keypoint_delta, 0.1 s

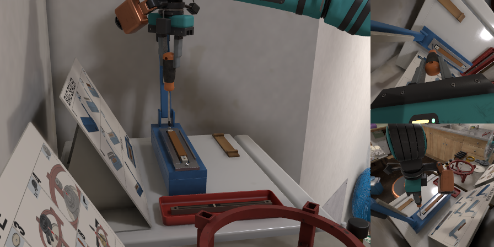R -36 171 1054, -1 100 4, 86 3 -50, 31. Camera 429, 1 31 95, 100 -2 0

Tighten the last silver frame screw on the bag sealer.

R500500500504501468498499529
